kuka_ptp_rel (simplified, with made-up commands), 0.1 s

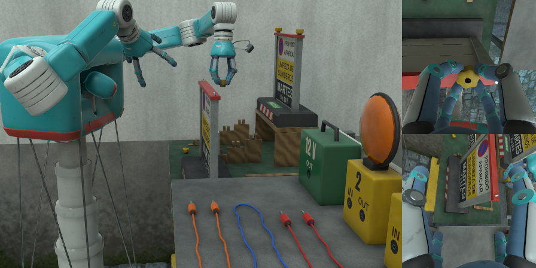R joints 62 67 -22 131 111 -66 91, 341 -117 1185, 13 78 -61, 98 -19 -3, 126, tips 0 -73 123, 72 0 123, 0 72 123, -72 0 123. L joints 97 37 -65 76 -80 98 36, 509 91 1108, 0 -8 -100, 90 -42 4, 25, tips 0 19 124, 20 0 123, 0 -19 123, -16 0 123. Torso joints 451. Base. Camera 773 -1307 1300, -23 94 -25, 97 23 0

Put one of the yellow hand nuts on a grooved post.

R: PTP_REL {A1 0.12, A2 -0.09, A3 -0.11, A4 -0.04, A5 -0.08, A6 -0.02, A7 0.07}
L: PTP_REL {A1 1.61, A2 -2.85, A3 -0.56, A4 -2.38, A5 0.10, A6 0.93, A7 1.02}
L: GRIP(10.1)
L: SET_ring({ring_x -0.9, ring_y 0.0, ring_z 0.6})
